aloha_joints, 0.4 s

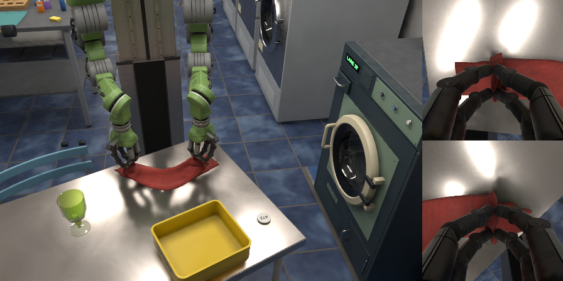R joints -11 -46 90 60 133 130 -91, 403 -133 84, 1 0 -100, -56 -83 -1, 0, tips 19 -4 148, 18 10 148, -18 8 148, -18 -7 148. L joints -10 -39 89 53 133 129 -102, 430 138 83, 1 0 -100, 41 -91 0, 0, tips 19 6 147, 18 -8 147, -18 -6 148, -18 9 147. Torso joints 675. Base. Camera 1521 -62 1016, -77 17 -61, 21 98 0
[-0.173, -0.675, 1.557, 0.918, 2.329, 2.246, -1.779, 0.00, 0.019, 0.006, 0.147, 0.018, -0.008, 0.147, -0.018, -0.006, 0.148, -0.018, 0.009, 0.147, -0.196, -0.801, 1.570, 1.041, 2.326, 2.264, -1.593, 0.00, 0.019, -0.004, 0.148, 0.018, 0.010, 0.148, -0.018, 0.008, 0.148, -0.018, -0.007, 0.148, 0.675, 0.000, 0.000, 0.000]

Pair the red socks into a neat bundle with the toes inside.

[-0.179, -0.782, 1.449, 1.041, 2.410, 2.114, -1.692, 0.00, 0.018, -0.024, 0.127, 0.018, 0.034, 0.116, -0.018, 0.036, 0.116, -0.018, -0.033, 0.117, -0.230, -0.888, 1.435, 1.171, 2.415, 2.122, -1.471, 0.00, 0.019, 0.028, 0.126, 0.018, -0.033, 0.117, -0.018, -0.035, 0.116, -0.018, 0.036, 0.115, 0.675, 0.000, 0.000, 0.000]
